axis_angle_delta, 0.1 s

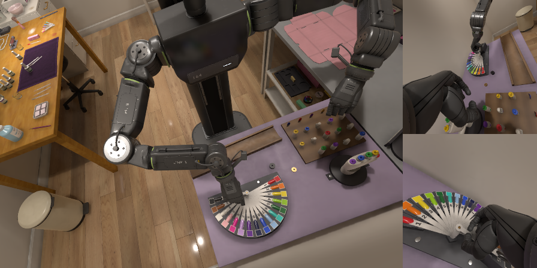R 527 -71 57, -2 19 -98, 99 -14 -4, 0, tips 15 29 91, 16 47 92, 5 37 58, -8 34 52, -18 33 47. L 417 283 210, 0 0 -100, -59 80 0, 7, tips 14 -25 91, 15 -53 92, 6 -36 63, -8 -34 55, -18 -33 50. Base. Camera 684 -107 809, -51 -2 -86, 30 93 -20

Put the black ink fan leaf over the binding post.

right position: 0.0 0.0 -0.4; rotation: 1.00 0.08 0.00 0.5; gripper: 0.0; thumb: 0.0 0.3 -0.1; index: 0.0 -0.3 -0.1; middle: 0.0 0.0 0.0; ring: 0.0 0.0 0.0; little: 0.0 0.0 0.0
left position: 0.0 0.0 0.0; gripper: 0.6; thumb: 0.0 0.0 0.0; index: 0.0 0.0 0.0; middle: 0.0 0.0 0.0; ring: 0.0 0.0 0.0; little: 0.0 0.0 -0.1
base: 0.0 0.0 0.0
